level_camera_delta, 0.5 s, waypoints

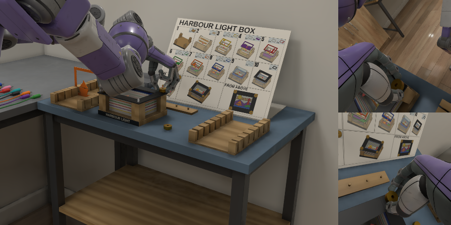R -10 412 1385, 0 100 0, 100 0 7, 18, tips 15 31 124, 23 64 125, 6 63 125, -10 40 61. L -197 412 1382, 1 100 0, -44 0 90, 18, tips 15 -30 124, 24 -63 125, 6 -63 124, -10 -41 60. Base. Camera 503, 1 34 94, 100 -2 0

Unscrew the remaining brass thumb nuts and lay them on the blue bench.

R500500500499380500484t503511497i500494498m500497499r500502496 L500499499499382500484t501490497i499505499m500502499r500499496
